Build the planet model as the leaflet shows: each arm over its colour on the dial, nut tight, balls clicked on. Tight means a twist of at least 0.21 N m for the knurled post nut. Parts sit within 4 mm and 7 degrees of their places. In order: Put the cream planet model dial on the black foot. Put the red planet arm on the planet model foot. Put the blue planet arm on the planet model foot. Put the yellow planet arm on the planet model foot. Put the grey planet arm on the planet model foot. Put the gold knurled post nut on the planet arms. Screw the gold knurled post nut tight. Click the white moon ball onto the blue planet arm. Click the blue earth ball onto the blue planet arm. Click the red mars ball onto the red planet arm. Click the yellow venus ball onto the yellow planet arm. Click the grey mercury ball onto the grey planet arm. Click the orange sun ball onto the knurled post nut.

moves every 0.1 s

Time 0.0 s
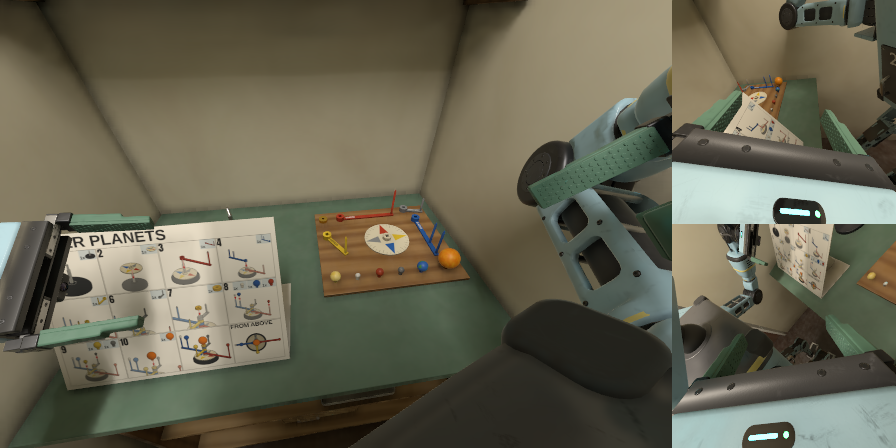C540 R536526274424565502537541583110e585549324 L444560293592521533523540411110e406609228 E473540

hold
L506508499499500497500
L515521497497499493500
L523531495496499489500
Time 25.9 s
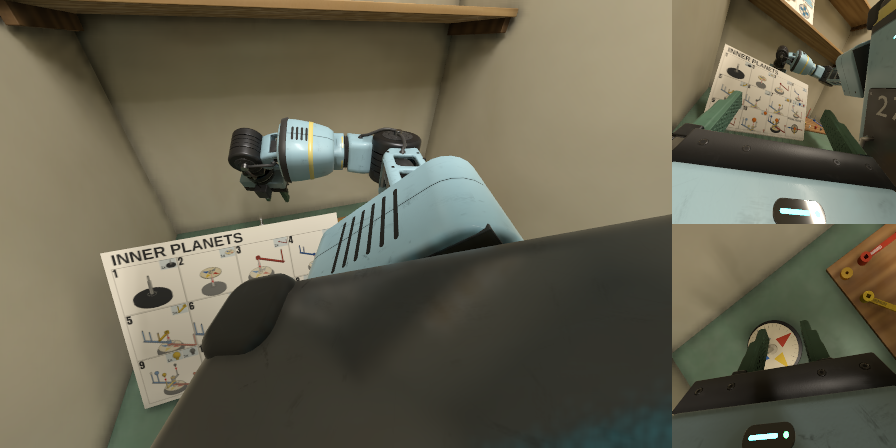C537 R458595402504585553600500491045e533554368 L455596236502471596598483493110e525632161 E420537

R526500516502481500500e540536490
R527501517502481500500
R527501517502482500500
R526500516503482500500
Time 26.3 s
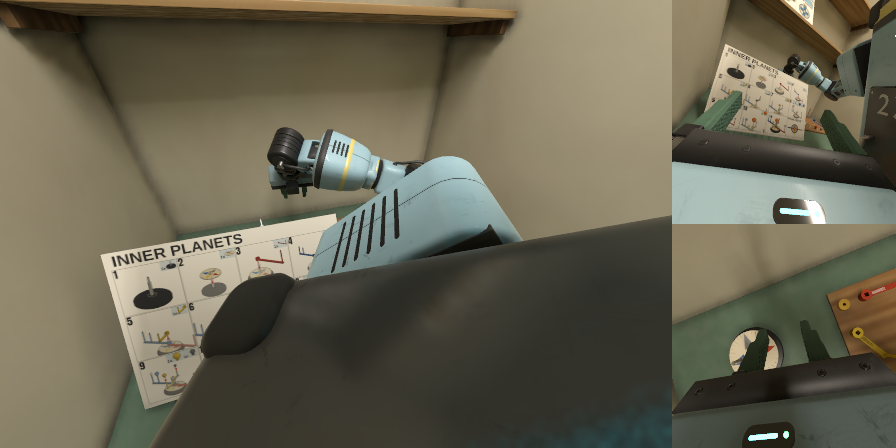C537 R469595410489583555598501520045e549570363 L455597236502471596598483493110e525632161 E420537

R525500515503481500500
R526500515502481500500
R526501516501481501500
R526501515501481501500
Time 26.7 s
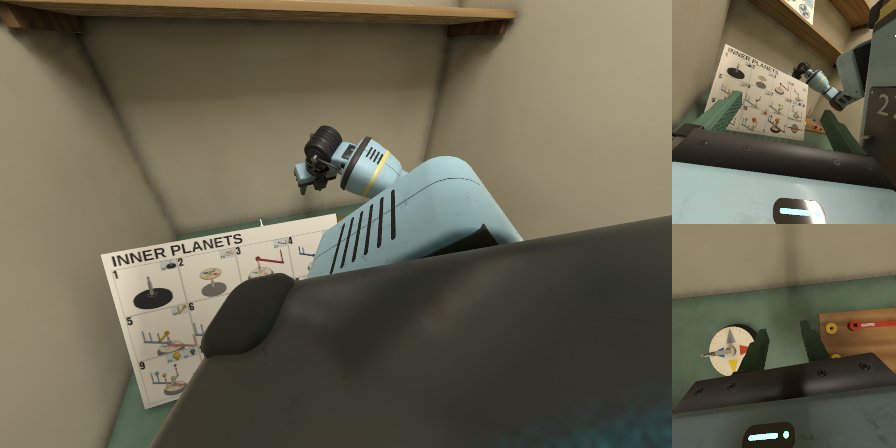C537 R481595417472580552589500546045e560580355 L455597236502471596598483493110e525632161 E420537

R526500515502481501500
R526500515502481502500
R526501514502481502500
R526503514502481502500
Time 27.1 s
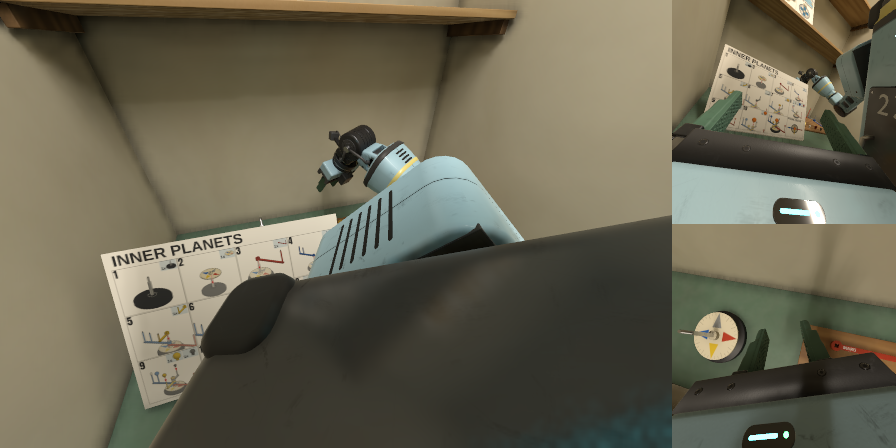C537 R492595423456578545572500570045e567584349 L455597236502471596598483493110e525632161 E420537

R526505514501481502500
R526507513501482502500
R526510513501481502500
R526515513501481502500
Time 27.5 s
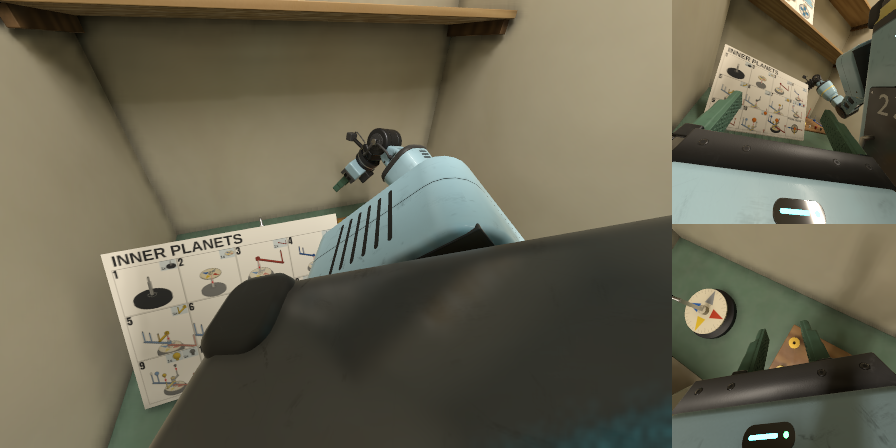C537 R504598429443576532550501587045e568585348 L455597236501471596598483493110e525632161 E420537

R526523513501481502500
R525533511501482501500
R520542508500486501500
R515547506500490501500
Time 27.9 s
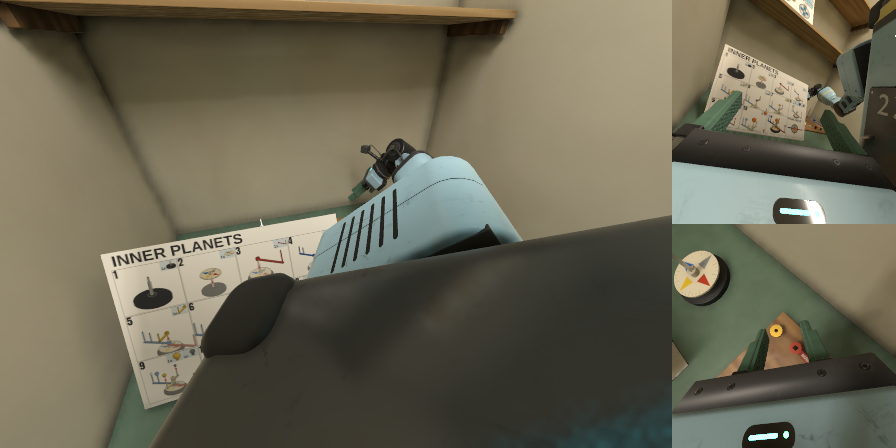C537 R514612435434573517526501597045e565585350 L455597236501471596598483493110e525632161 E420537

R508543503
R503534500501498500500
R501518499
R501505500
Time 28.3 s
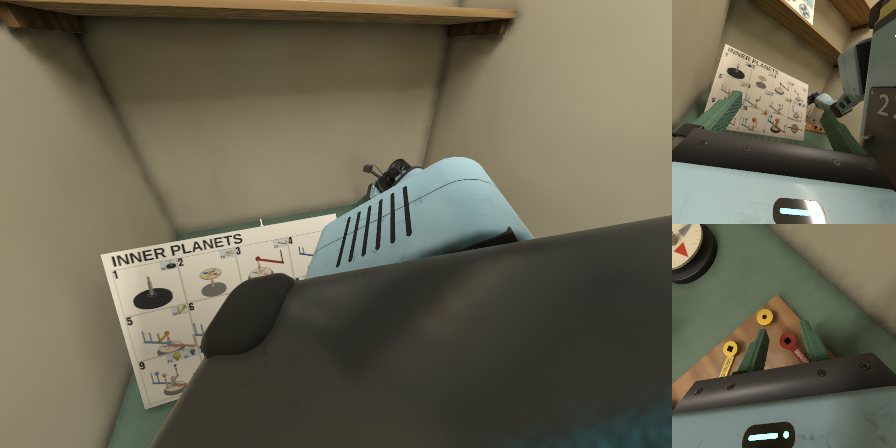C537 R516626435433573514521500598045e562588350 L455597236501471596598482493110e525632161 E420537

hold
R500500500
hold
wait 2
R500509500
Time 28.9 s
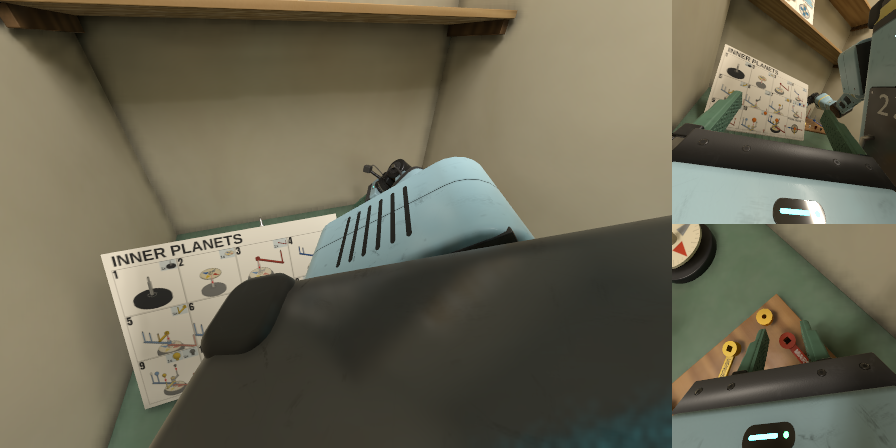C537 R516627436433573515521500598045e562588350 L455597236501471596598483493110e525632161 E420537

R500517499499500500500
R501520499
R501517499
R501510500
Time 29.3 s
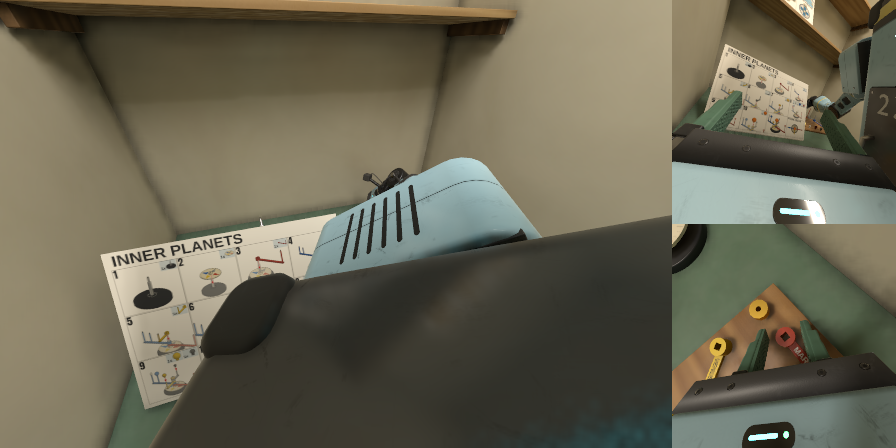C537 R516634435433573514521501598045e560590350 L455597236501471596598483493110e525632161 E420537

R500503500
hold
R500500500500500500460
R500500500500500500460
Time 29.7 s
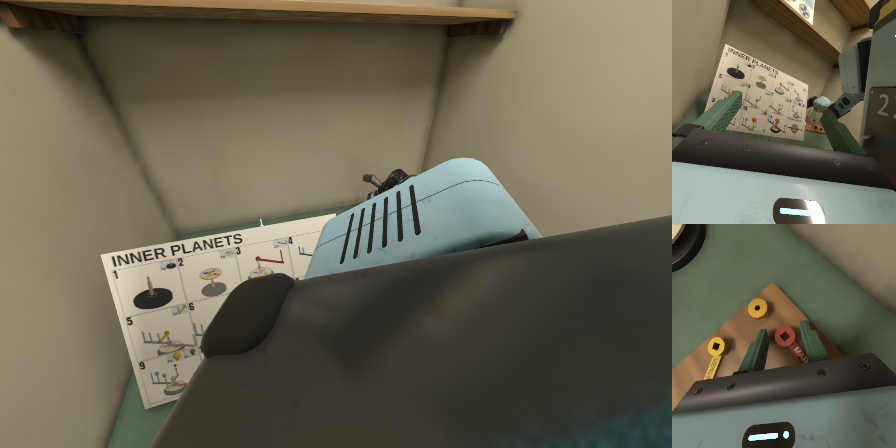C537 R516635435433573514521501598036e559590350 L455597236501471596598483493110e525632161 E420537

R500500500500500500460
R500500500500500500471
R500498500
R500487501e501500499
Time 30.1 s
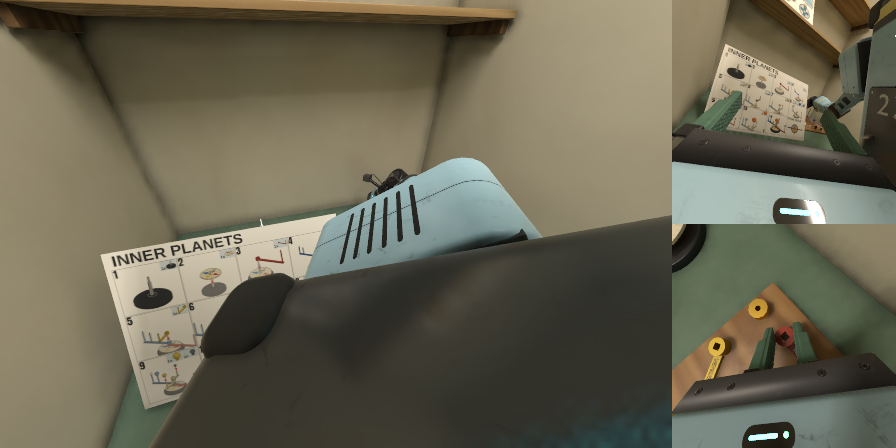C537 R516634435433573514521501598026e560590350 L455597236501471596598482493110e525632161 E420537

R500474501
R497462499
R493454497
R486453492
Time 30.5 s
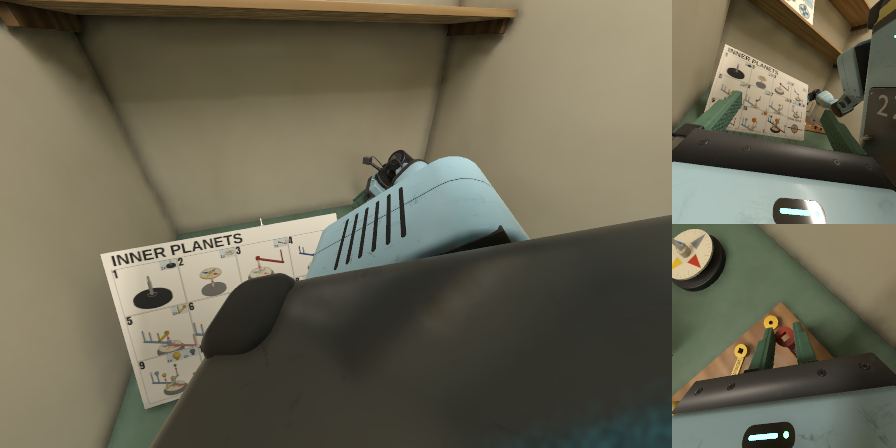C537 R514616434433573514521500598025e563586350 L455596236502471596598483493110e525632161 E420537

R478458488
R469468483500499500500
R462477479
R459486476500498500500
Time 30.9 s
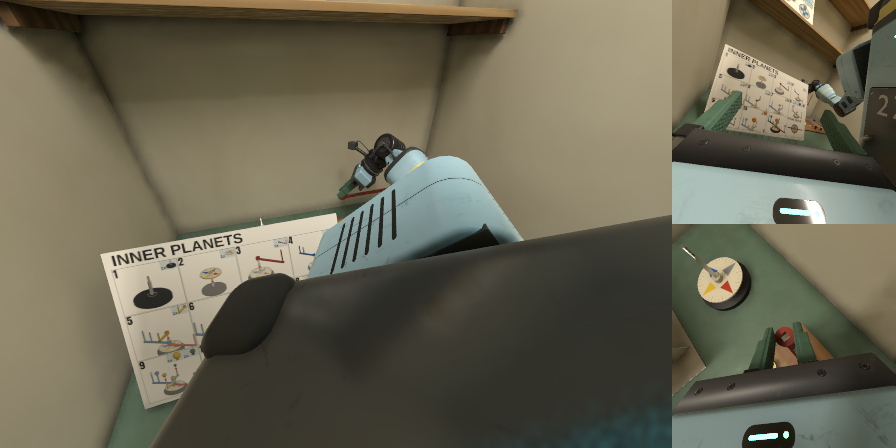C537 R500603426434574513520500598025e566584350 L455597236501471596598483493110e525632161 E420537

R457492474e496508498
R456497474500498501500e494509499
R456500474500498501500e495504501
R456500474500498500500e494501503
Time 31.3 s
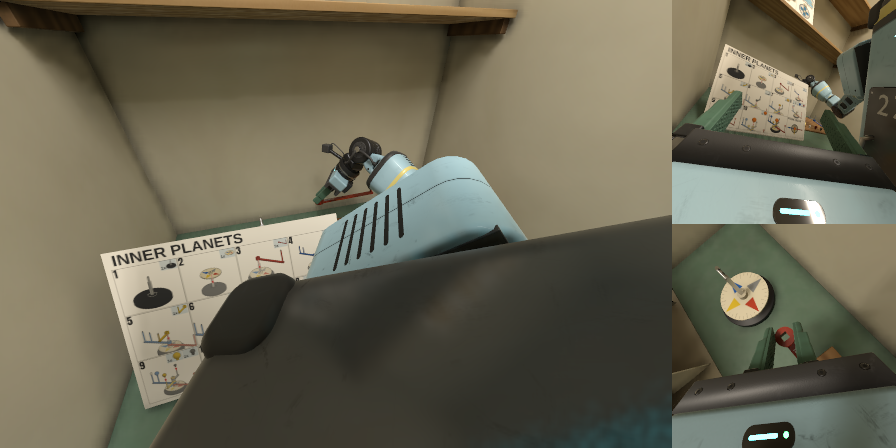C537 R481602414433573512518501598025e564587349 L455597236501471596598483493110e525632161 E420537

R456499474501498500500
R456500475
R456500474500498501500
R456500474
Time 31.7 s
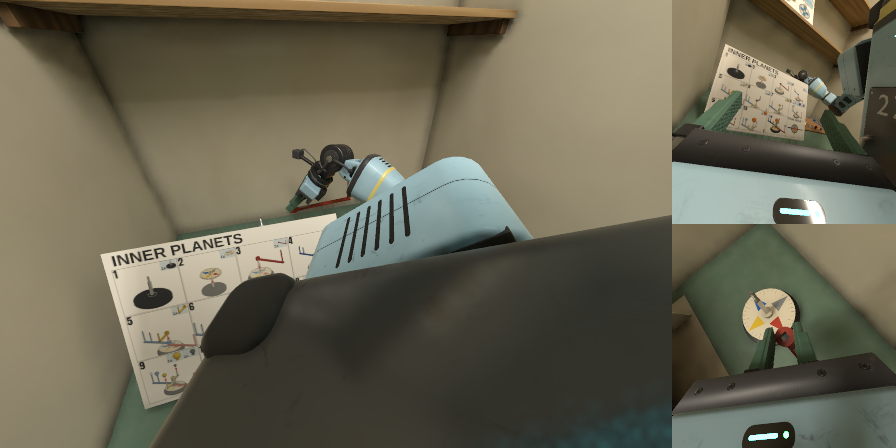C537 R462602402432573510515500599025e559586352 L455597236501471596598482493110e525632161 E420537

R458500475500498500500
R466499480
R475499485500499500500
R486500492
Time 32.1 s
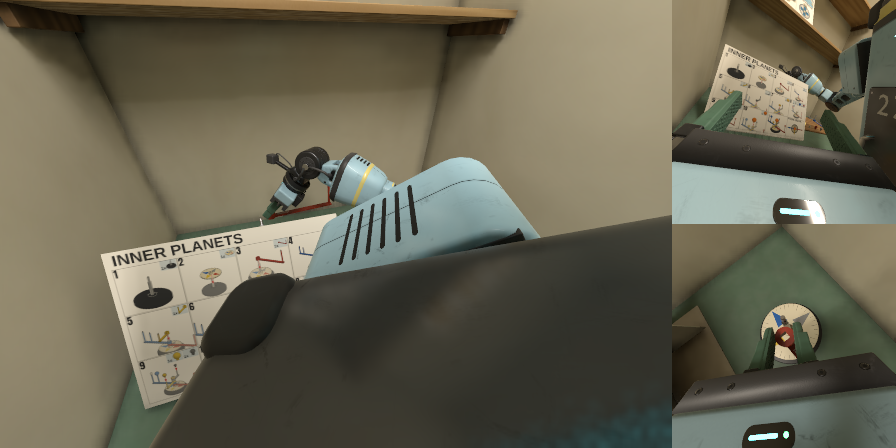C537 R448602394433573509513500599025e554582357 L455597236501471596598482493110e525632161 E420537

hold
hold
hold
hold
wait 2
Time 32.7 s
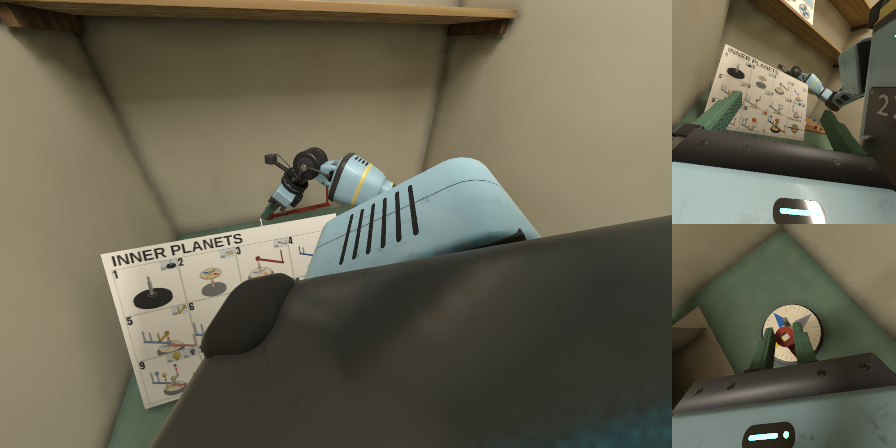C537 R448602394432573509513500599025e553582357 L455597236501471596598483493110e525632161 E420537

R490499502
R481499504
R482502505501501500500
R488507503
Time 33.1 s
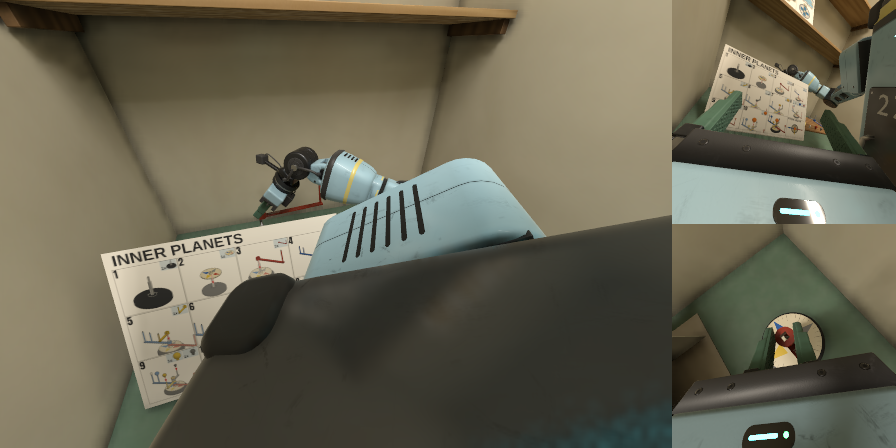C537 R442603395433573510514500599025e549578360 L455597236501471596598482493110e525632161 E420537

R494511501
R499515500
R501519500
R501522500
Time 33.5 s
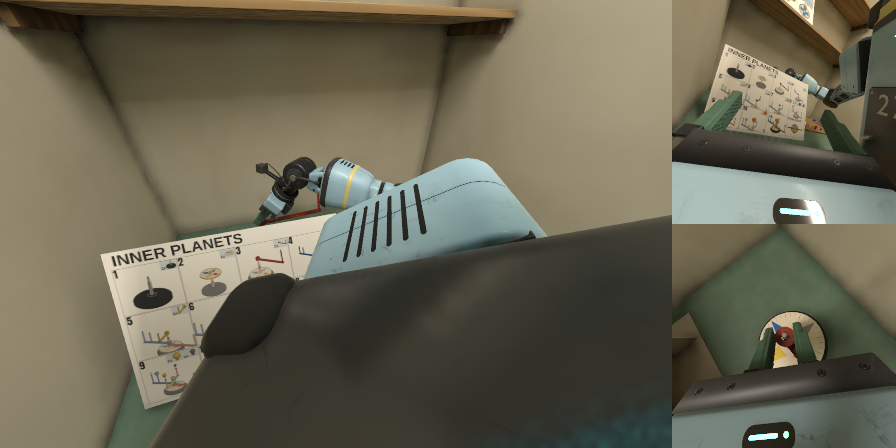C537 R440610395432573510514500599025e549579360 L455597236501471596598483493110e525632161 E420537

R500528500e502504498
R501533500e501503499
R501532499
R501528499
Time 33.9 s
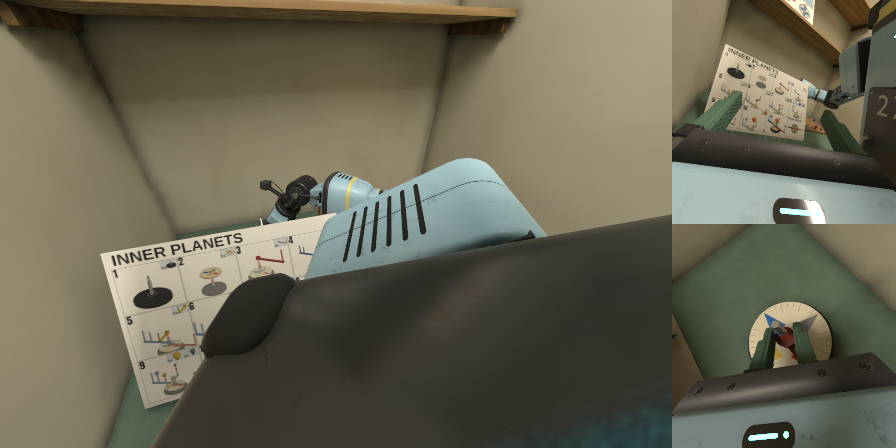C537 R440623396432573510514500599025e549581359 L455596236501471596598482493110e525632161 E420537

R501516499
R501505499
R501503499500499499500
hold
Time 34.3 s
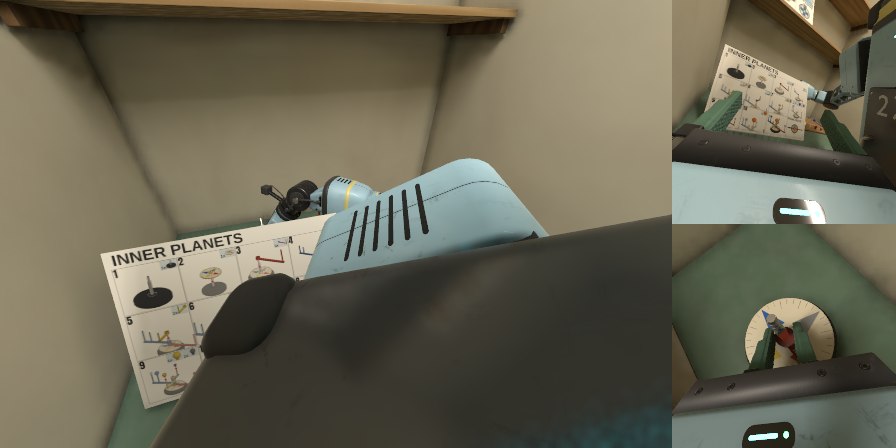C537 R440625396432573510514500599025e549581359 L455596236501471596598483493110e525632161 E420537

hold
R501502499
R501501499500500499520
hold
hold
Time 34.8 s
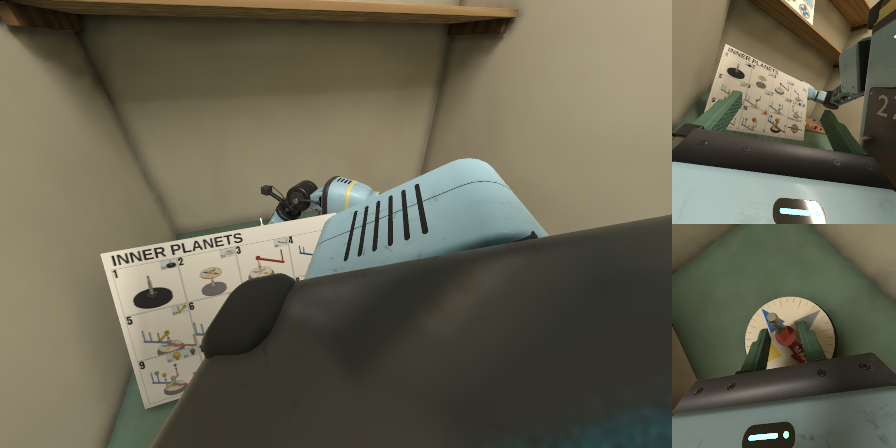C537 R441625395432573510514500599045e549581359 L455596236501471596598482493110e525632161 E420537

R500499500
R501496500
R505483500
R510469499
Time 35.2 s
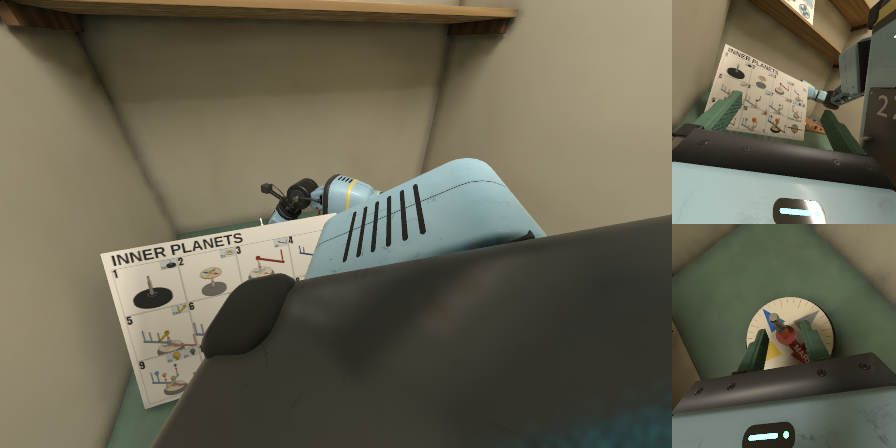C537 R442622395432573510514499599045e550581359 L455596236501471596598482493110e525632161 E420537

R515457499499501500500
R519453500
R528457505500504499500
R537465510500507498500
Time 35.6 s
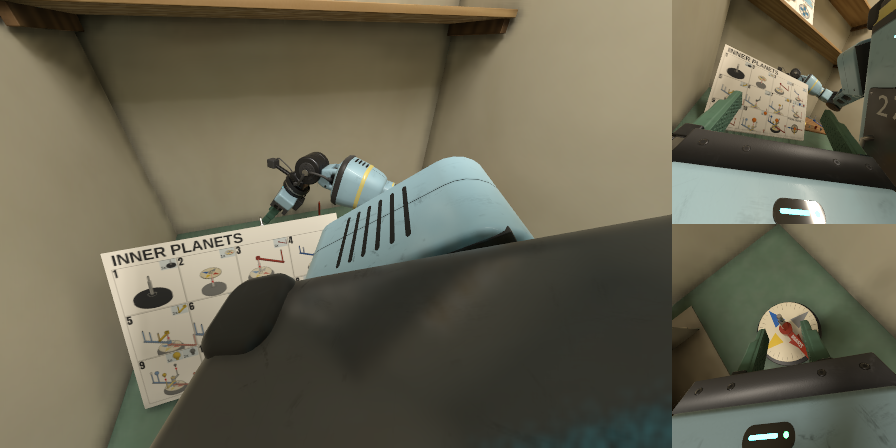C537 R451603396433573511516500599045e556581357 L455596236502471596598483493110e525632161 E420537

R544474514499509498500
R549482517499510498500
R551488519499511497500
R552492520499512497500
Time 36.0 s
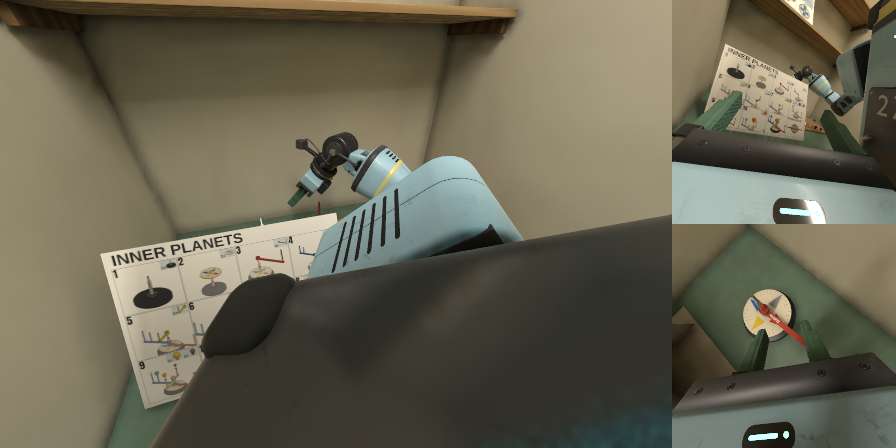C537 R471594403438575520531500595045e564584351 L455596236502471596598483493110e525632161 E420537

R553496521499513497500
R553499521499513497500
R552500521498513497500
R552500521498513497500
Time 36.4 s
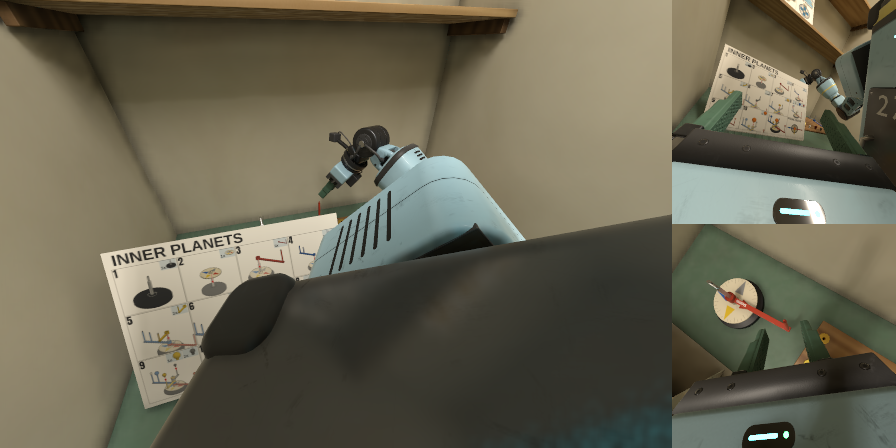C537 R494593412445578530548500588045e571586345 L455596236502471596598483493110e525632161 E420537

R552501521499512497500
R553501521499512498500
R553500520498513498500
R552500520498513497500
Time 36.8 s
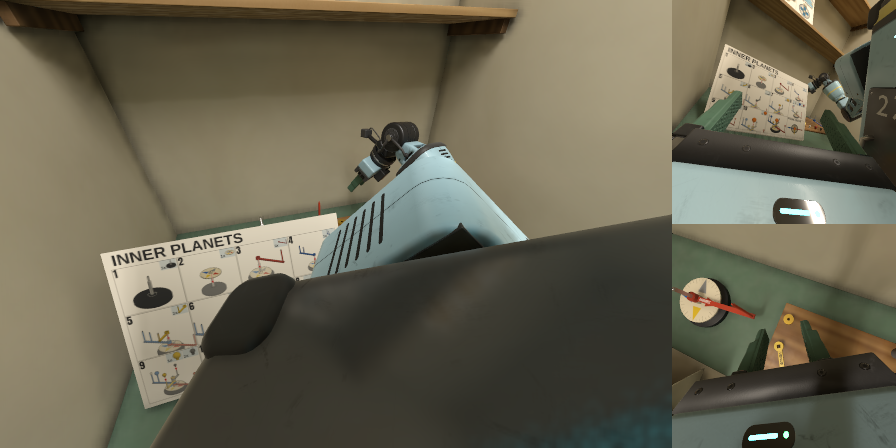C537 R517593421454581537564501577045e576586341 L455596236502471596598483493110e525632161 E420537

R552501520498513497500
R553501520498513497500
R553501520499513498500
R552502519499513498500
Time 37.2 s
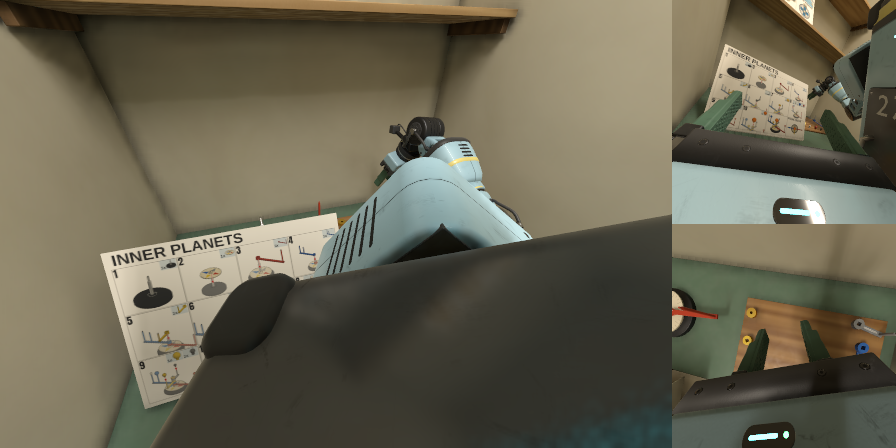C537 R540594431465583543577501563045e579582340 L455596236501471596598483493110e525632161 E420537

R552505519498512498500
R551508519498512498500e499492505
R550513519498512498500
R548518518498512498500
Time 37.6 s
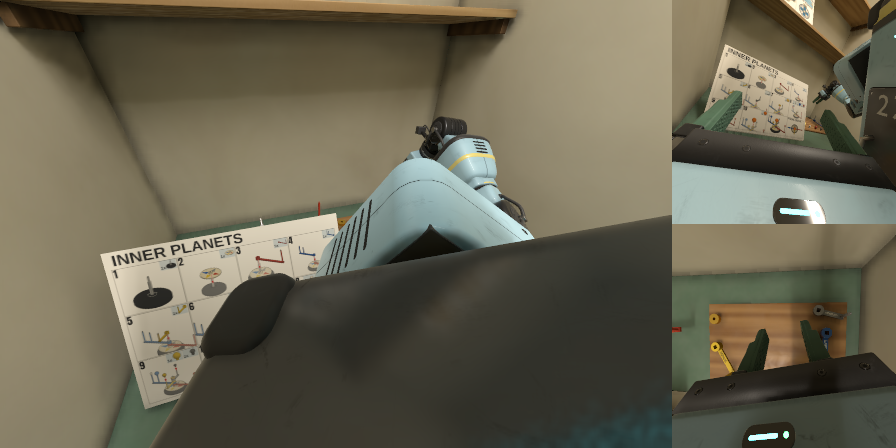C537 R562598439474586545588501548045e579578342 L455597236501471596598483493110e525632161 E420537

R545526516498512498500
R540533514499510498500
R530542511499507498500
R520546508499505499500
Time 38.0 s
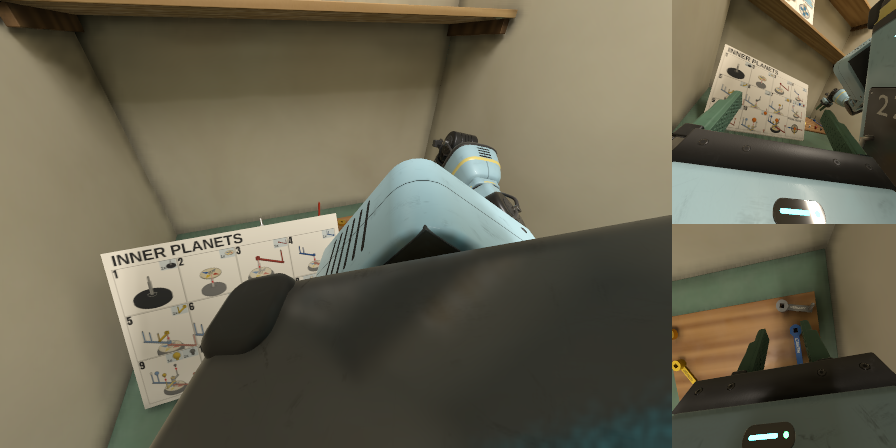C537 R580612445483587546594500535045e577576345 L455597236501471596598483493110e525632161 E420537

R510542504e488513504
R503533501
R500518500
R500506500
